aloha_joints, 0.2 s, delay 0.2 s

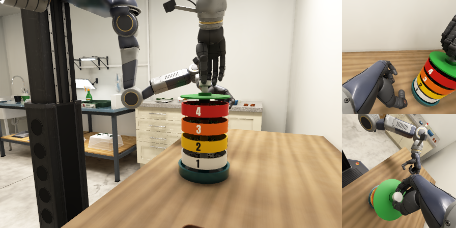R joints 19 90 -90 78 107 -72 -45, 469 2 264, 5 -22 -97, -19 95 -23, 24, tips 15 28 124, 21 67 125, 4 68 125, -12 62 122, -28 64 109. L joints 28 7 -5 100 50 -81 -4, 470 174 160, 1 -71 -71, -100 -1 0, 29, tips 16 -16 107, 16 -77 108, 6 -43 74, -10 -40 66, -22 -40 59. Torso joints 721. Base. Camera 605 -563 268, -38 91 -16, 92 38 -1
[0.497, 0.121, -0.092, 1.742, 0.881, -1.406, -0.063, 0.30, 0.016, -0.016, 0.107, 0.016, -0.077, 0.108, 0.006, -0.043, 0.074, -0.010, -0.040, 0.066, -0.022, -0.040, 0.059, 0.330, 1.579, -1.577, 1.367, 1.866, -1.260, -0.780, 0.26, 0.015, 0.028, 0.124, 0.021, 0.067, 0.125, 0.004, 0.068, 0.125, -0.012, 0.062, 0.122, -0.028, 0.064, 0.109, 0.721, 0.000, 0.000, 0.000]

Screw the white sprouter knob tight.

[0.496, 0.119, -0.092, 1.736, 0.882, -1.401, -0.068, 0.30, 0.016, -0.017, 0.107, 0.016, -0.077, 0.108, 0.006, -0.043, 0.074, -0.010, -0.040, 0.066, -0.021, -0.040, 0.059, 0.381, 1.714, -1.715, 1.585, 1.599, -1.022, 0.284, 0.10, 0.017, 0.046, 0.118, 0.020, 0.054, 0.122, 0.004, 0.061, 0.122, -0.012, 0.062, 0.122, -0.028, 0.064, 0.109, 0.723, 0.000, 0.000, 0.000]
